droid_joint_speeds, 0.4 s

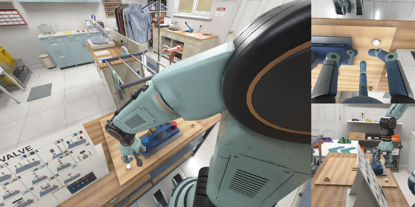R joints -29 -1 133 -8 41 -27, 265 148 102, 0 -1 -100, 48 88 -1, 31, tips 0 -24 147, 20 12 147, -21 12 146. Torso joints 243. Base. Camera 43 165 634, 60 -39 -69, -55 -84 0

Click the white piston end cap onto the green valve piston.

[-0.27, 0.32, 0.00, -0.11, -0.27, -0.48, 0.78, 0.000, 0.000, 0.000, 0.000, 0.000, 0.000, 0.000, 0.000, 0.000, 0.000, 0.000, 0.000, 0.000]
